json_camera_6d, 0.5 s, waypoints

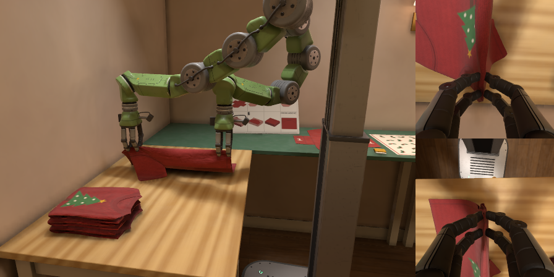R 62 52 1125, 1 96 27, -17 26 -95, 0, tips 18 -8 146, 18 8 146, -18 7 147, -18 -10 147. L -296 36 1186, 1 96 27, -18 27 -95, 0, tips 19 3 147, 18 -13 146, -18 -13 147, -18 5 147. Base. Camera 467, -1 -96 -27
{"right": {"position": [0.062, 0.052, 1.125], "rotation": [0.985, 0.038, -0.166, -0.170, 0.265, -0.949], "gripper": 0.000, "thumb": [0.018, -0.008, 0.146], "index": [0.018, 0.008, 0.146], "middle": [-0.018, 0.007, 0.147], "ring": [-0.018, -0.010, 0.147]}, "left": {"position": [-0.296, 0.036, 1.186], "rotation": [0.984, 0.040, -0.172, -0.176, 0.267, -0.947], "gripper": 0.000, "thumb": [0.019, 0.003, 0.147], "index": [0.018, -0.013, 0.146], "middle": [-0.018, -0.013, 0.147], "ring": [-0.018, 0.005, 0.147]}, "base": [0.000, 0.000, 0.000]}

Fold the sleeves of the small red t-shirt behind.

{"right": {"position": [0.062, 0.049, 1.124], "rotation": [0.985, 0.039, -0.165, -0.170, 0.273, -0.947], "gripper": 0.000, "thumb": [0.018, 0.018, 0.130], "index": [0.018, -0.029, 0.122], "middle": [-0.018, -0.031, 0.120], "ring": [-0.018, 0.028, 0.122]}, "left": {"position": [-0.296, 0.035, 1.186], "rotation": [0.984, 0.041, -0.171, -0.176, 0.275, -0.945], "gripper": 0.001, "thumb": [0.019, -0.024, 0.129], "index": [0.018, 0.026, 0.123], "middle": [-0.018, 0.026, 0.122], "ring": [-0.018, -0.033, 0.119]}, "base": [0.000, 0.000, 0.000]}
